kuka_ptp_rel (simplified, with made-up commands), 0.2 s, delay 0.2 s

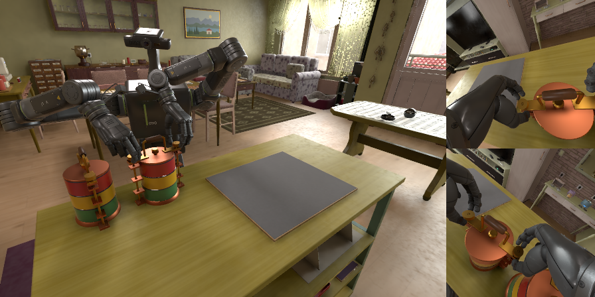R joints 109 51 -76 107 94 -71 32, 507 -130 183, -11 17 -98, 85 52 -1, 33, tips 14 23 124, 24 71 125, 6 71 125, -10 40 64, -21 39 57. L joints 145 13 -107 113 94 -89 140, 450 19 183, 15 -16 -98, -73 -69 0, 34, tips 15 -22 124, 24 -71 126, 6 -71 125, -9 -40 61, -22 -40 56. Torso joints 168. Base. Camera 1186 -70 508, -85 30 -43, 33 94 1

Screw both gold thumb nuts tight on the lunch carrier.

R: PTP_REL {A1 -0.91, A2 -4.29, A3 1.09, A4 -7.67, A5 6.51, A6 -6.92, A7 -16.89}
R: GRIP(33.6)
R: SET_ring({ring_x 0.1, ring_y 0.0, ring_z 1.4})
R: SET_little({little_x -0.1, little_y 0.3, little_z 1.2})
L: PTP_REL {A1 -0.37, A2 -4.47, A3 -2.64, A4 -7.54, A5 7.77, A6 -4.28, A7 9.60}
L: GRIP(33.8)
L: SET_ring({ring_x -1.0, ring_y 0.3, ring_z 1.6})
L: SET_little({little_x -0.1, little_y 0.1, little_z 1.5})
SET_torso({t1 0.9})
